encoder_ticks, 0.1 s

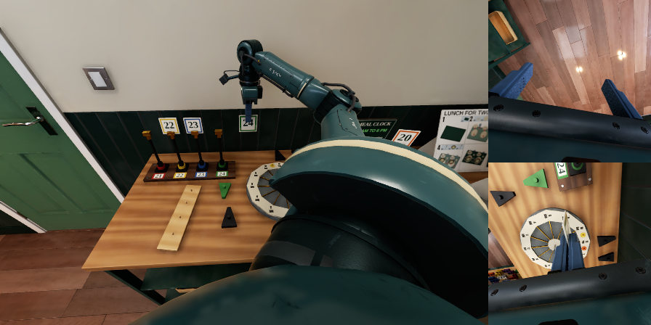R joints 80 77 -59 79 -96 110 -41, 421 -544 296, 1 1 -100, 66 -75 0, 1. L joints -30 79 54 122 94 -115 32, 291 438 285, 0 0 -100, -12 99 0, 110. Torso joints 432. Base. Head -53 40. Camera 81 -68 570, 46 -61 -64, -80 -60 0
2957,2923,1378,2946,955,3300,1583,1,1711,2944,2665,3439,3119,735,2415,110,432,0,0,2048,1445,2504

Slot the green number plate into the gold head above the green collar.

3020,2791,1340,2822,904,3307,1593,0,1710,2941,2664,3440,3117,736,2414,110,434,0,0,2048,1446,2504
